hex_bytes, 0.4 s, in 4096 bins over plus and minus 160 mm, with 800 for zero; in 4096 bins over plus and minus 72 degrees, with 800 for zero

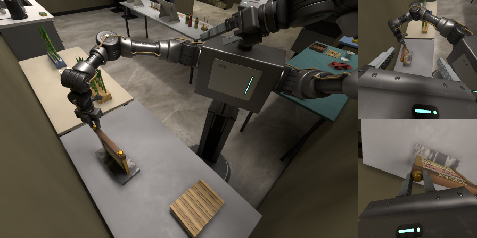R -395 695 561, 0 100 0, 98 0 -17, 27. L 119 194 490, -70 57 44, 68 33 65, 110. Base. Camera 944, 4 74 67, 100 -6 0

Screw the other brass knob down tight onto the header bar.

80280980F7FF805D58D04800800800800800800000800800800
